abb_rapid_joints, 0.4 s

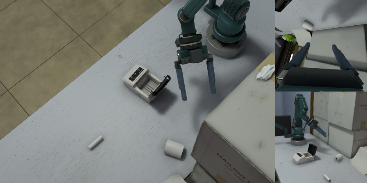R joints 6 7 117 65 51 -112, 298 115 914, 41 67 -62, -88 47 -8, 80. Camera 654 312 1771, -24 -35 -91, -73 68 -7
MoveAbsJ [6.2,7.3,116.5,65.1,51.2,-111.6], vmax, fine, tool0;
g_MoveTo 80.0;

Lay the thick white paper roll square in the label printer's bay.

MoveAbsJ [-2.2,22.6,122.1,118.1,28.8,-140.6], vmax, fine, tool0;
